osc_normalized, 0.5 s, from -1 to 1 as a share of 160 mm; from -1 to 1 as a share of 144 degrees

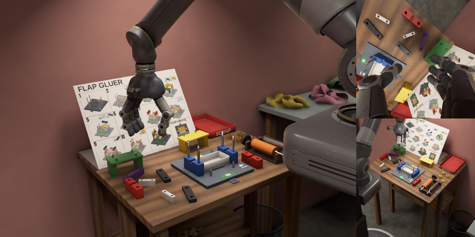R 673 119 155, 2 1 -100, 90 43 2, 67, tips 0 -46 176, 30 45 178, 0 44 178, -30 44 178. Base. Camera -238 735 547, 74 -60 -32, -64 -77 -4

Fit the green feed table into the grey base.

[0.405, 0.318, -0.311, 0.001, 0.001, -0.216, 0.11, 0.000, 0.000, 0.000, 0.000, 0.000, 0.000, 0.000, 0.000, 0.000, 0.000, 0.000, 0.000, 0.000, 0.000, 0.000]
